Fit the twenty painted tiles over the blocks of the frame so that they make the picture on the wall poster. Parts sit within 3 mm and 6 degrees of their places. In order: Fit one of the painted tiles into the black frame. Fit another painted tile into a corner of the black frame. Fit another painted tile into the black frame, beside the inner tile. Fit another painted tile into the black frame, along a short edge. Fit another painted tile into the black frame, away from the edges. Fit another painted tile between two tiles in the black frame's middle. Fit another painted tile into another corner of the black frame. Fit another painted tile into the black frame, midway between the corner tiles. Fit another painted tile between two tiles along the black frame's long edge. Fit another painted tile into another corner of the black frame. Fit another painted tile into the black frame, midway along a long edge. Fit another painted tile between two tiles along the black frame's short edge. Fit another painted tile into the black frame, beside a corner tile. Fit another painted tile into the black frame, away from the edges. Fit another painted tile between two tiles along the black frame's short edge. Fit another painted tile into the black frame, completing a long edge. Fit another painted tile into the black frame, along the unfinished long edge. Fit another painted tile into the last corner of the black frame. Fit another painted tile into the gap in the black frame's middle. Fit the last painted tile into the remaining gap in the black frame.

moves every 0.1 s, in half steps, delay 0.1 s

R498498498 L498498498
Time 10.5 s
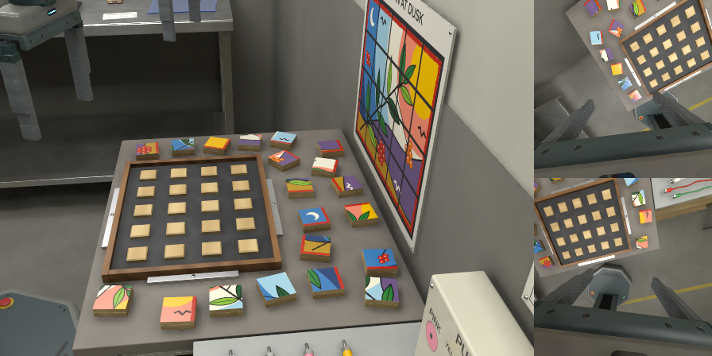C533 R421594438500600500472500404128e375532366 L454594543500600500473500404128e422561614

B502503505
B507510517
B514520534
B520530549
B524537560
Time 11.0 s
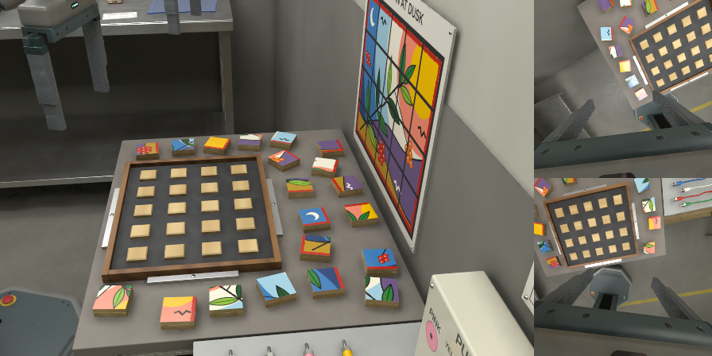C533 R432594454500600501481501402128e394533380 L456593561500600501481501402128e418561630

L500502510 B526541566
B527541568
R490496497 B525539565
B521533557
B517526544
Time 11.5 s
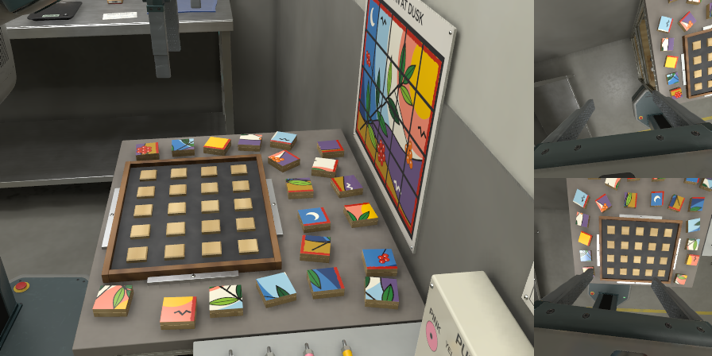C533 R455595500500600500503500400128e430532413 L456594610500600500503500400128e405561664

B511516528
B505507512
hold
hold
hold
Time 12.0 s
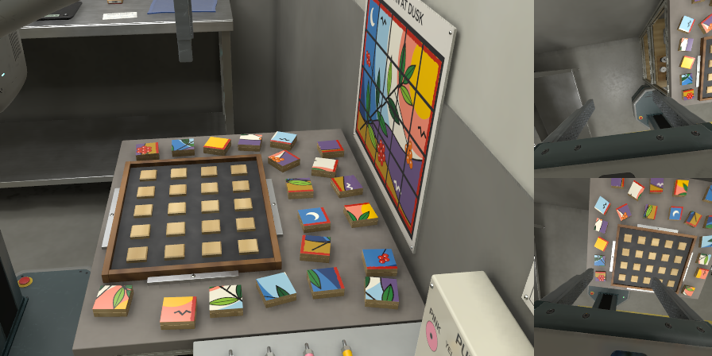C533 R460594514500600500510500400128e444532431 L452593623500600500510500400128e397560678

hold
hold
hold
hold
R497502497500500500460
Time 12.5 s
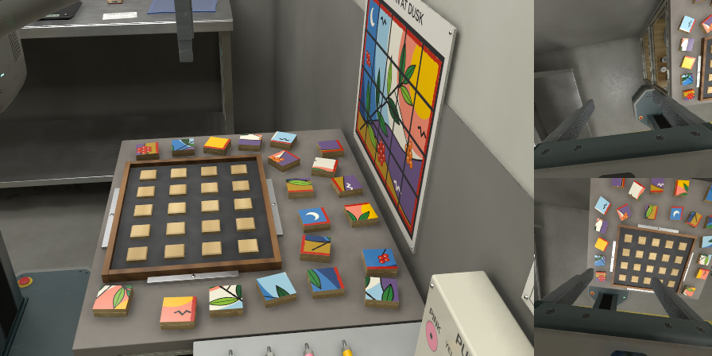C533 R460595515500600500510500400128e444532431 L453594624500600500510500401128e396561678

R493524509500500500460
R488554521500500500460
R481594538500498500476
R475624549e539560545
R473644557e542568556
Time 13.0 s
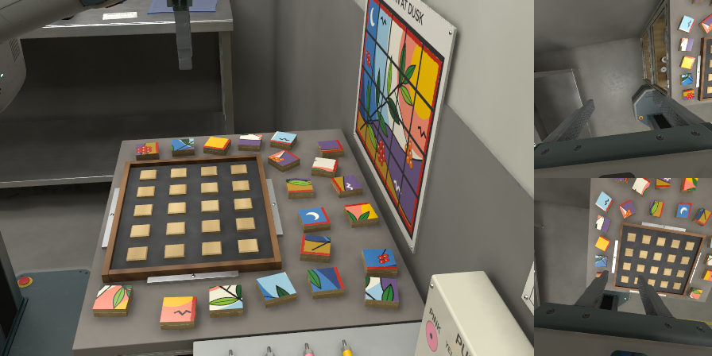C533 R457609520500600499510499401064e449539436 L452594624500600500510500400128e397561678

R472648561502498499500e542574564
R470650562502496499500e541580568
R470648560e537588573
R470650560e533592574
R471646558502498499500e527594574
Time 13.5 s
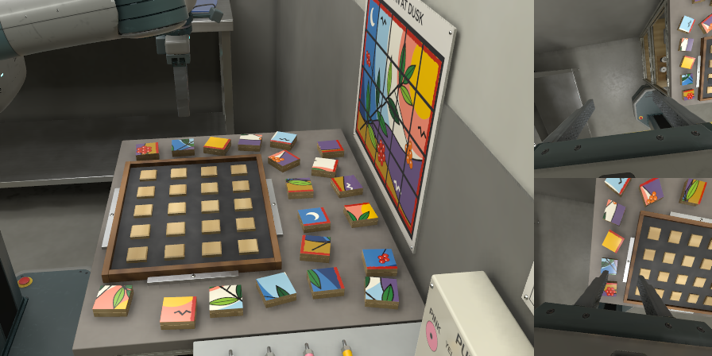C533 R452642534500600499512499401064e457556452 L452594624500600500510500400128e397561678

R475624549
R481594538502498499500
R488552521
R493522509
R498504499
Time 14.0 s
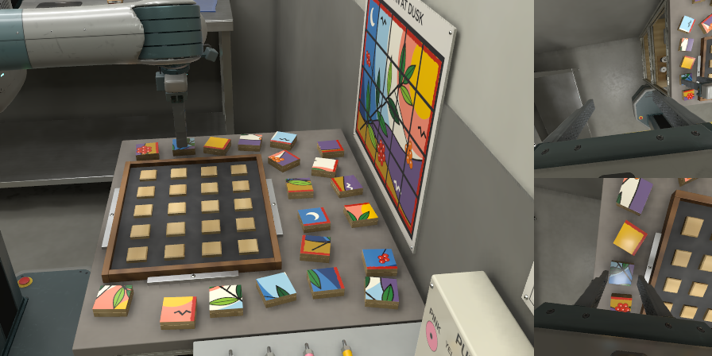C533 R448661542500600500513500401064e460568461 L453594624500600500510500400128e397560678

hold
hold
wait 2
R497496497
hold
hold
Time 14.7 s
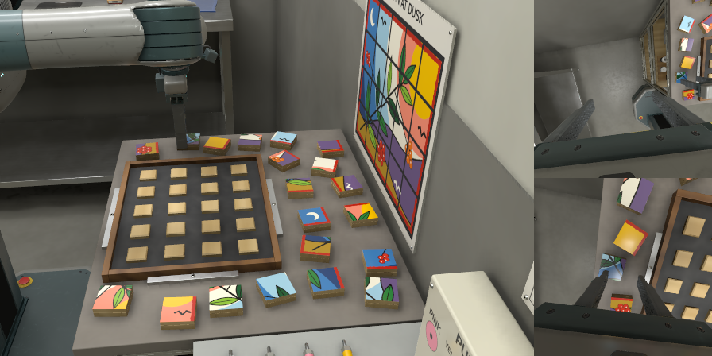C533 R448661542500600500513500401064e460569461 L453594624500600500510500400128e397560678

hold
R502498513500506500500
R508500529500512500500
R512504539500516500500
R512512537500516500500
R508526523500512500500
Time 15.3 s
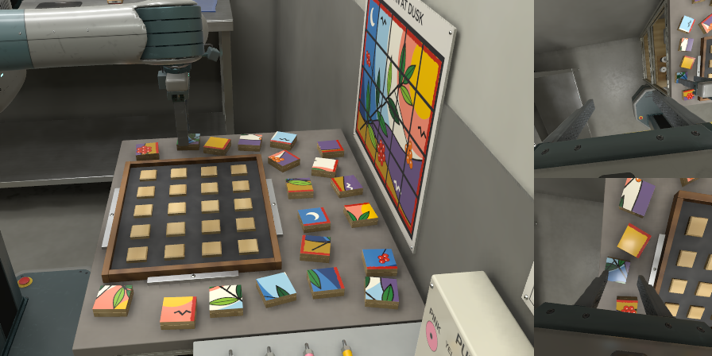C533 R450662547500600500507500400064e460570467 L452594624500600500510500400128e397560678

R503536511
R499532502
R498518499501500498482
R498506499
hold
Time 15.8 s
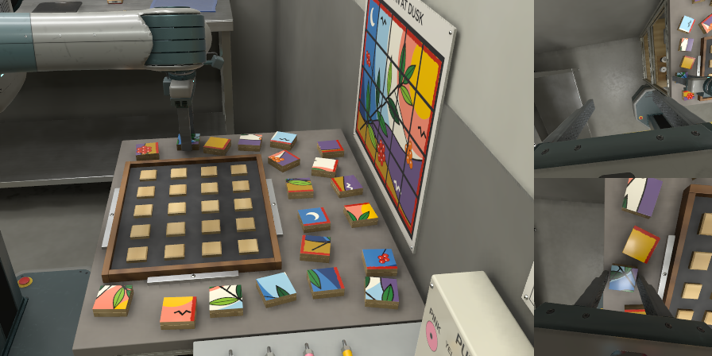C533 R451667549500600500503500400053e461574469 L453594624500600500510500400128e397560678

hold
R499496498
R499474498
R498448493502504501504
R498440472500520500500
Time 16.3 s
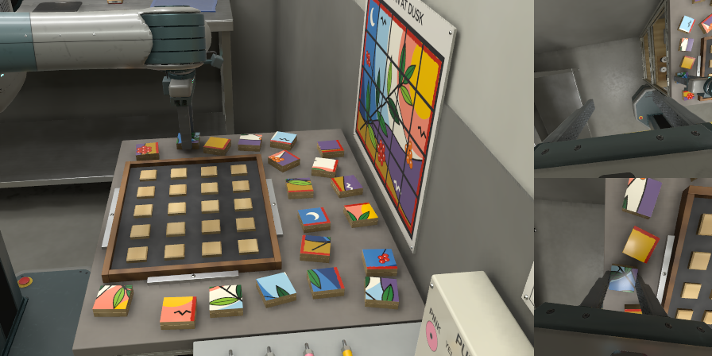C533 R451664549500600500502500400053e460572468 L453594624500600500510500400128e397561678

R498450443500542500500e496460443
R500466400499574502500
R503476368500600500500
R501486344499616502500
R501494338499622502500
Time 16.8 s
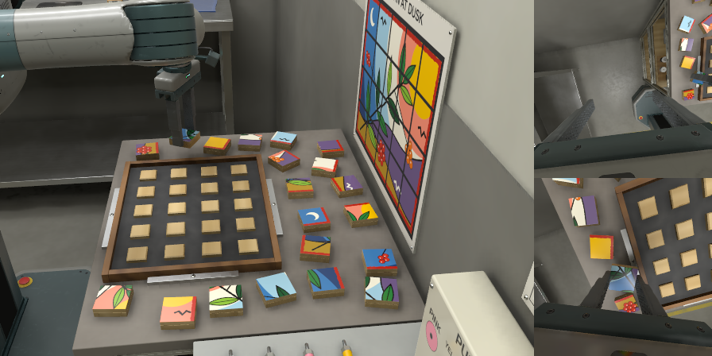C533 R451656528501600500448501414053e458565446 L453594624500600500510500400128e397561678

R499498337499624502500e451498344
R499502344498622499500e443500350
R498512368498602499500e446508376
R500522400498578499500e456518408
R498520441499546502500e474514453
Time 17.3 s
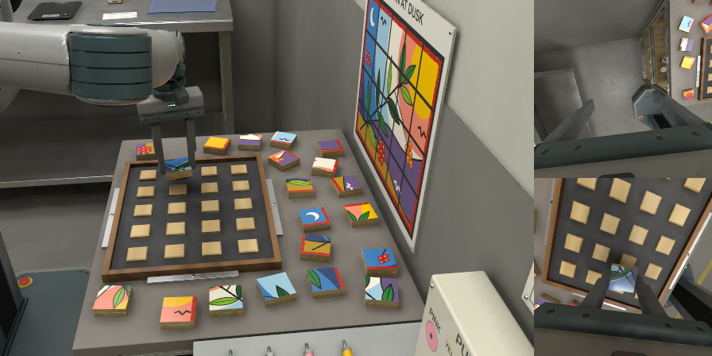C533 R451658497500600500402500481053e446566416 L452594624500600500510500400128e396560678

R499510473e488508478
hold
hold
hold
R500512500
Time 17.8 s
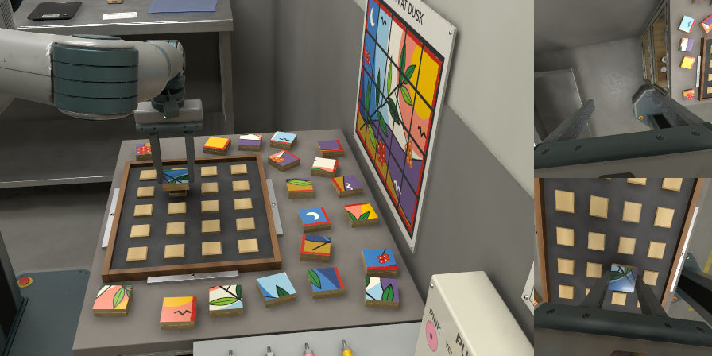C533 R451659494500600500401500490053e445567413 L453594624500600500510500400128e397561678

R500526500
R500532500
R500526500
R498516499501500498500
R496508499501500498514
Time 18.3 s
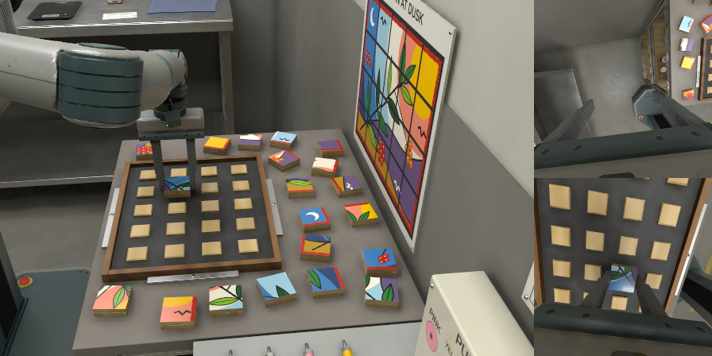C533 R452665494500600500401500490053e445571413 L453594624500600500510500400128e397561678

R498504499501500498504
R499500498
hold
R498494499
R498472499
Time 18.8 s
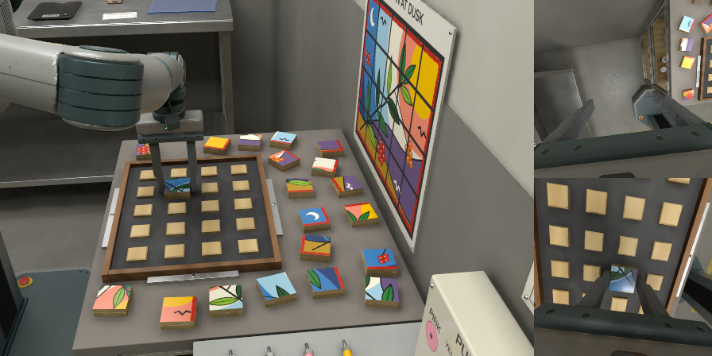C533 R452665494500600500401500490057e445571413 L453594624500600500510500400128e397561678

R499448504500500500507
R506444523500504500500
R515458548500510500500e525472551
R529478587499518502500e545484590
R540490620500526500500e556496624
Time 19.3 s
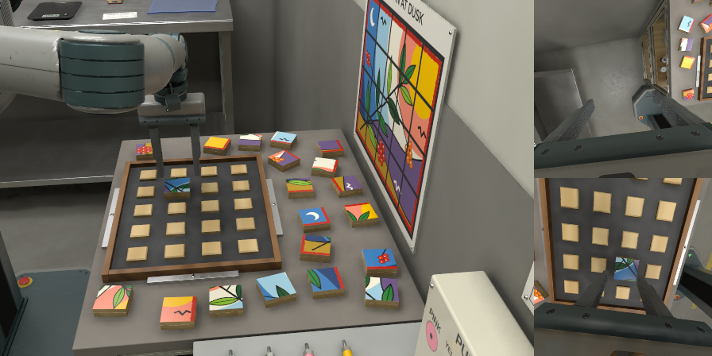C533 R454657501500600500400500495064e448565420 L452594624500600500510500401128e397560678

R547496640500530500500e557504643
R547500647500530500500e549508647
R548506645501530498500
R546514638501530498500
R538522615502526499500
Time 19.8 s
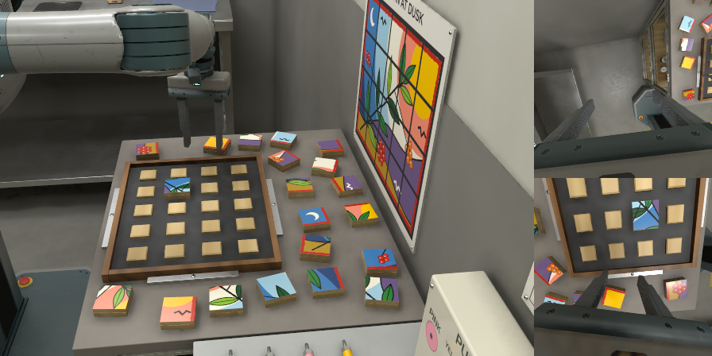C533 R465657532499600499402500518064e459567451 L453594624500600500510500400128e397561678

R530526585502518499500
R517520549502510499500
hold
hold
hold
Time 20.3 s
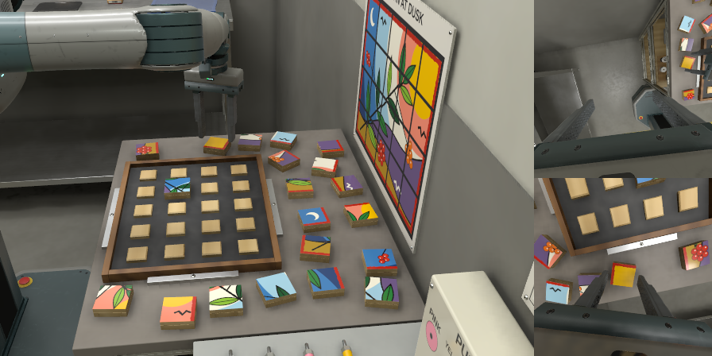C533 R469661544499600500403500526064e460571463 L453594624500600500510500400128e397561678

R499498498501500498500
hold
R498498499
R498502499
R499522498
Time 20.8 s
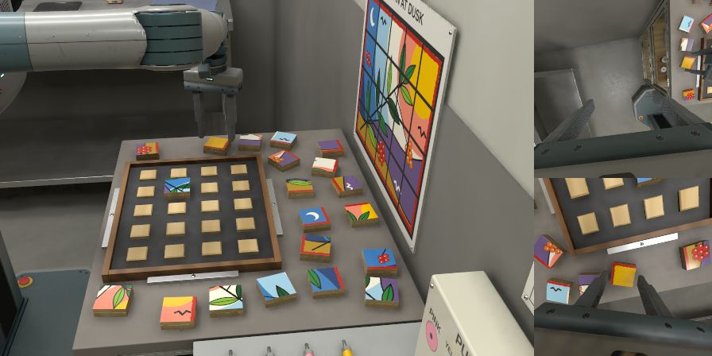C533 R469661544500600500403500526064e460571463 L453594624500600500510500400128e397561678

R499540496
R499540496
R499524498500500500482
hold
hold
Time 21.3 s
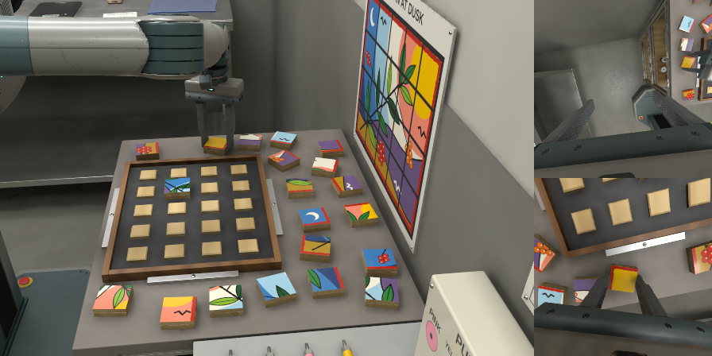C533 R469667544500600499403500526053e460575463 L453594624500600500510500400128e397561678

R499500498
R499496498
R499472498500500500504
R500448494 L499498498
R503440474501496498500
R510450445500494500500
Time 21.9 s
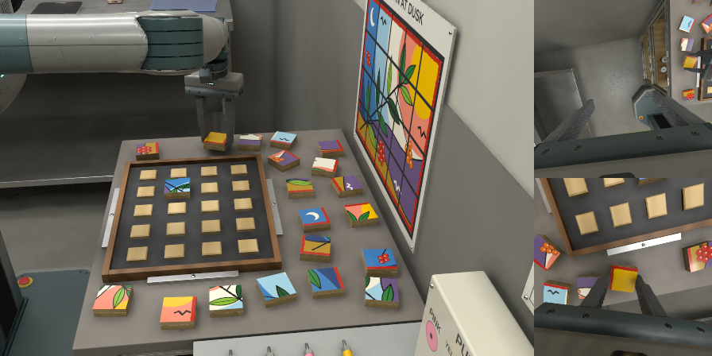C533 R470661543500600499403500525053e460571461 L453594624500600500510500400128e397561678

R520466402500490500500e488472411
R527476368499486502500
R532486347500484500500
R532494339500484500500
R534498337500484500500
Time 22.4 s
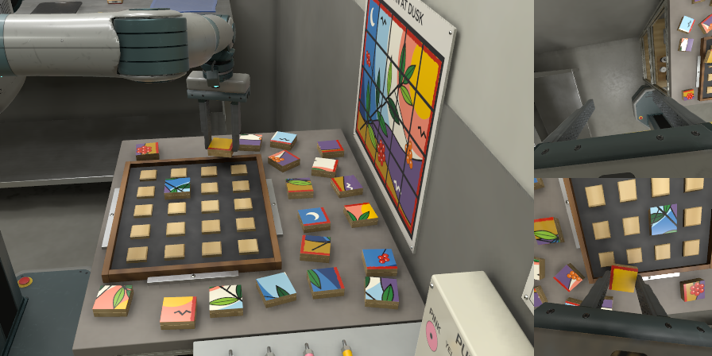C533 R476656516501600500401501516053e455567436 L453594624500600500510500400128e397561678

R534498339499482502500e450500377
R534498339498482501500
R534498339498482499500
R532498339498484499500
R532500337500484500500e437506407
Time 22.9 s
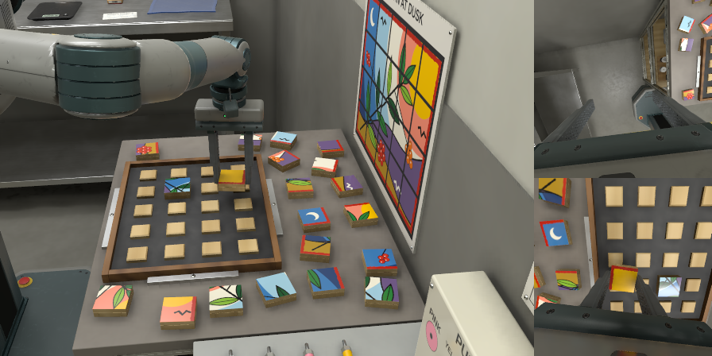C533 R483656481500600500400500502053e442568409 L453594624500600500510500400128e397561678

R534500337500484500500
R532502345500484500500
R527512368498486499500
R520520402498488499500
R510518443
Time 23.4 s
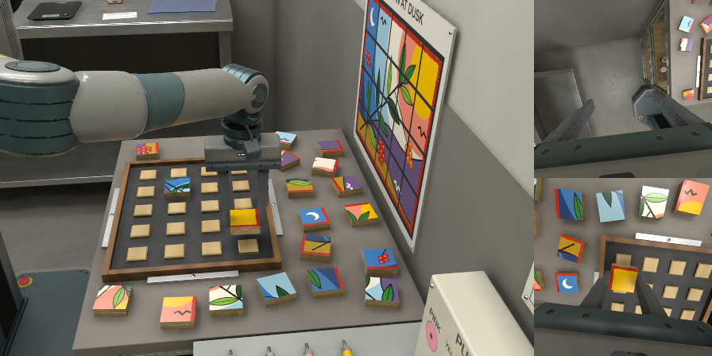C533 R490658449500600501400500491053e430570393 L453594624500600500510500400128e397561678

hold
hold
hold
hold
hold
hold
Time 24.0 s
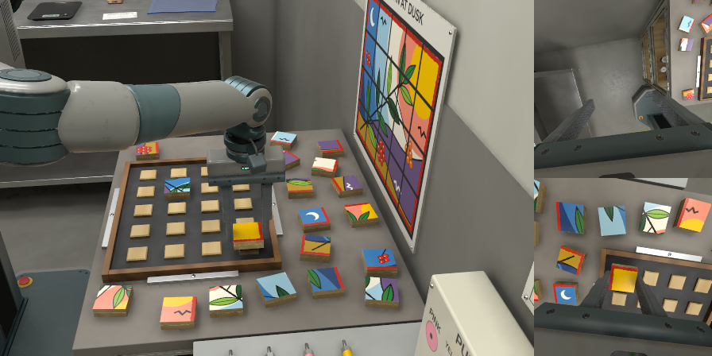C533 R491660446500600500401500489053e429571392 L453594624500600500510500400128e397561678

R499498502
R499498504
hold
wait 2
R498510499
R498524499
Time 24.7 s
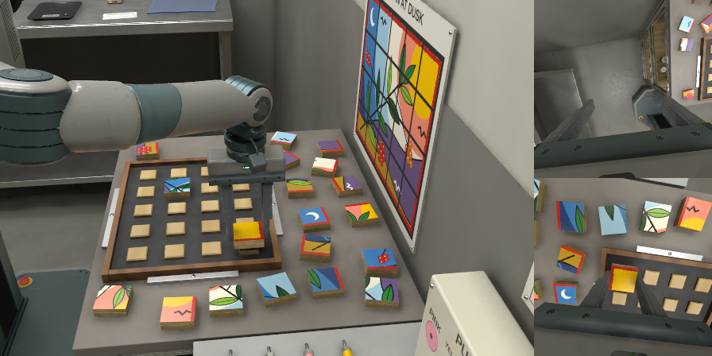C533 R491660447500600500401500489053e429571392 L453594624500600500510500400128e397561678

R496530499
R498526499
R498516499
R498508501501500498514e505496506
R498502501501500498504e507498506
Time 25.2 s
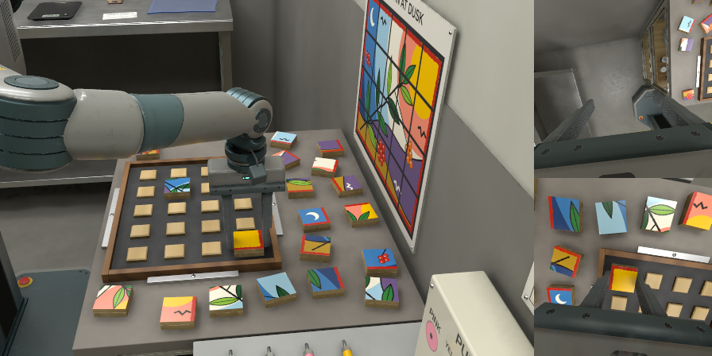C533 R491665447500600500401500489053e429573393 L453594624500600500510500400128e397561678

hold
R500498500500500500500
R498496499
R498472499
R499448498500500500507
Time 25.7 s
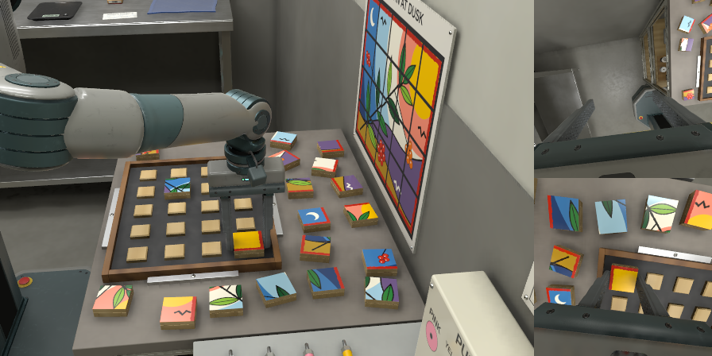C533 R491665447500600500401500489057e430573393 L453594624500600500510500400128e396560678

R505442483500496500500
R515458463500492500500
R528478433500484500500
R540492412500480500500
R546506399500476500500
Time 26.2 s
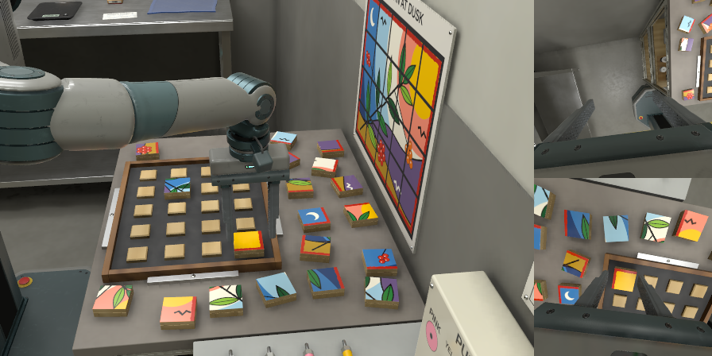C533 R493657441500600500401500485064e427570390 L452594624500600500510500400128e396560678

R544518398500476500500e497512497
R537524415498480499500e501510502
R527522435498486499500
R517514463499492498500
hold
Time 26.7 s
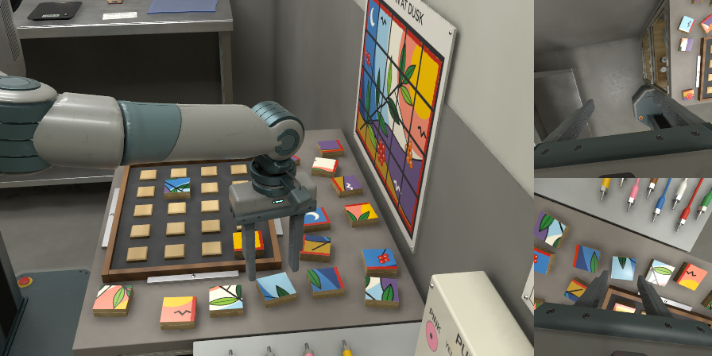C533 R502660422500600500405500469064e426572389 L453594624500600500510500400128e397561678

hold
hold
hold
R498520499
R496540499500498500500
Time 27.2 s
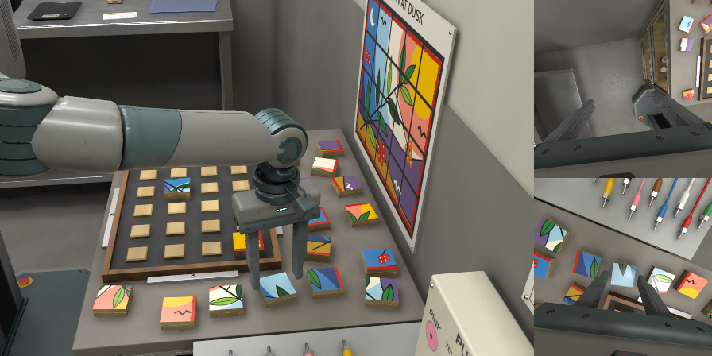C533 R503661420501600500405501468064e426573389 L453594624500600500510500400128e397561678

R496542499
R498526499500498500482
hold
R498500501
hold
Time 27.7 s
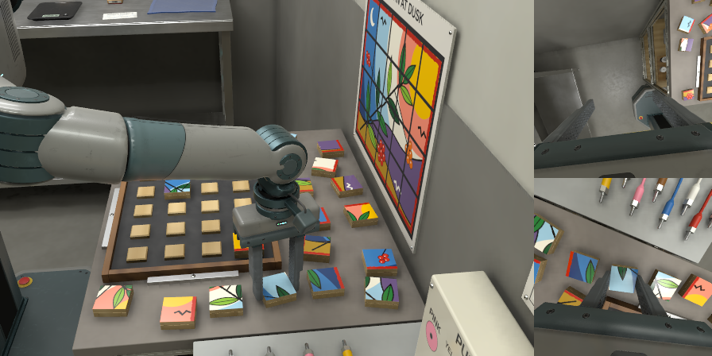C533 R503668419500600500406500467053e427576390 L453594624500600500510500400128e397561678

R498494501
R498472501
R497446503500504500504
R487438523500516500500
R475450549500534500500
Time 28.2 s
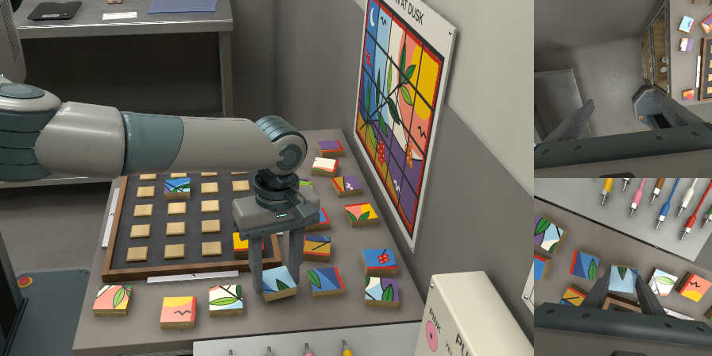C533 R503661420500600500405500470053e426573389 L453594624500600500510500400128e397561678

R459466584500556500500
R450478610500574500500e515480515
R441486627500584500500e522478523
R437492632501588502500
R437496634501590502500
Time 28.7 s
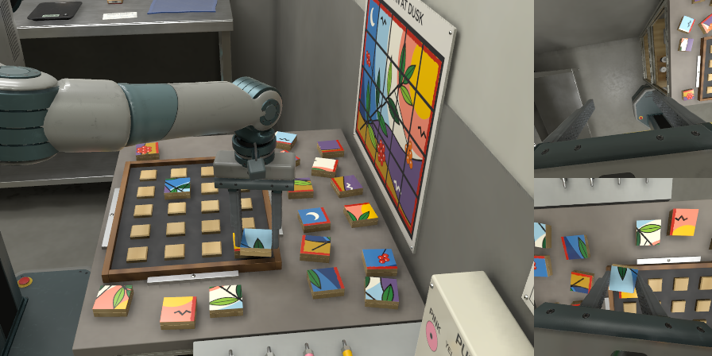C533 R493657443501600499403501522053e428568391 L453594624500600500510500401128e397561678

R436498636502592501500
R437498634502592501500
R435500633502592501500
R437498634502592501500e553490567
R437500634502592501500
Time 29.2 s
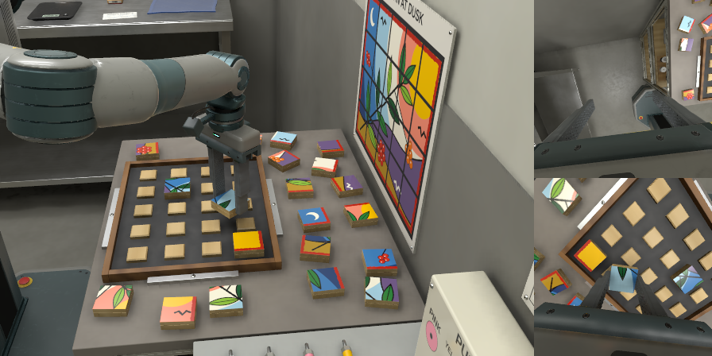C533 R480656470500600499434501575053e435568399 L453594624500600500510500400128e397561678

R440502630500588500500
R445512611500576500500
R457520585502558501500
R474518549502536501500
hold
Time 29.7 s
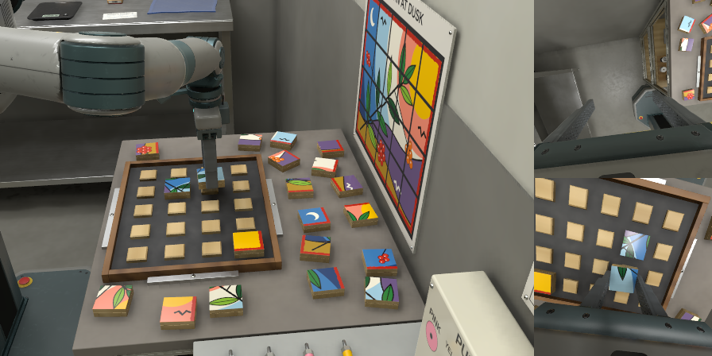C533 R469659495500600499487501599053e447568417 L453594624500600500510500400128e397561678

hold
R498498499
hold
R500500500
R500512500
R499524498
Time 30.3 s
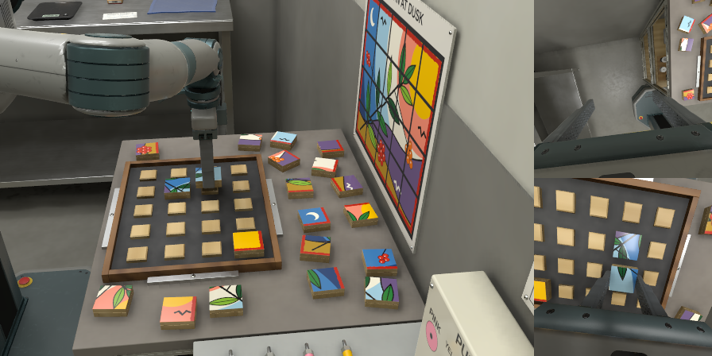C533 R469660496500600500489500599053e447569417 L453594624500600500510500400128e397561678

R499528498
R499524498
R498516499
R498510499500500500514
R498504499500500500504
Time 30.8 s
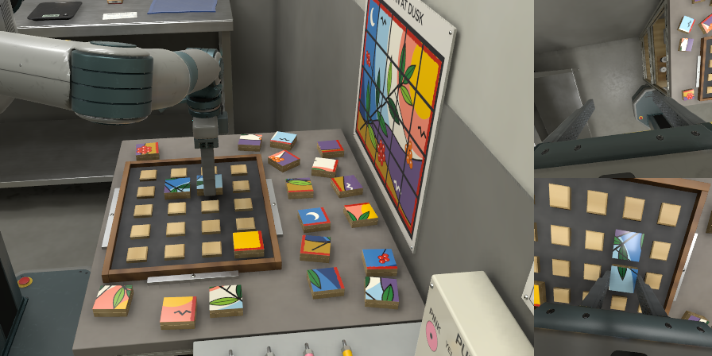C533 R469665496500600499489501599053e448571418 L453594624500600500510500400128e397561678

R498500499
hold
R498494499e501492502
R498470499e499478498
R502448501501498498507e497468497
